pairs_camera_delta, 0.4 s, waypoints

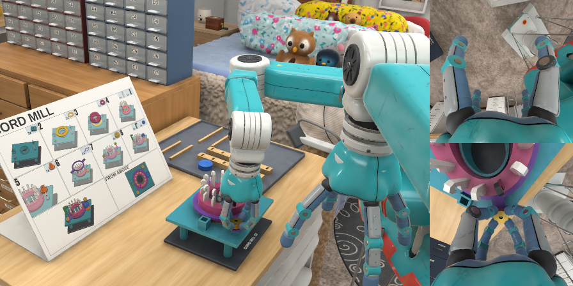R 44 159 923, -9 85 52, 74 40 -53, 19, tips 0 -16 123, 16 0 122, 0 16 123, -16 0 122. L 159 114 546, -5 90 44, -9 -45 89, 126, tips 0 73 123, 73 0 123, 0 -73 123, -73 0 123. Base. Camera 1380, 5 -90 -44

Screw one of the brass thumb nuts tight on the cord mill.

R: position x=+0 y=-1 z=+0 rotation rx=+0.0 ry=+0.3 rz=+0.2 grip=+5 thumb thumb_x=+0 thumb_y=-4 thumb_z=+0 index index_x=+3 index_y=+0 index_z=+0 middle middle_x=+0 middle_y=+3 middle_z=+0 ring ring_x=-3 ring_y=+0 ring_z=+0 | L: position x=+0 y=+0 z=+0 rotation rx=+0.0 ry=+0.0 rz=+0.1 | base forward=+0 left=+0 turn_left=+0.0
